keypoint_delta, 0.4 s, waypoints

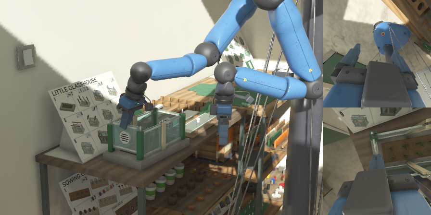R -133 584 1787, -28 94 21, 58 -1 82, 3. L 214 579 1655, 0 100 0, 8 0 100, 94. Base. Camera 734, 0 28 96, 100 -1 0

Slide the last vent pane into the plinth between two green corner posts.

R501519500502500503496500496 L500500500 B500500500
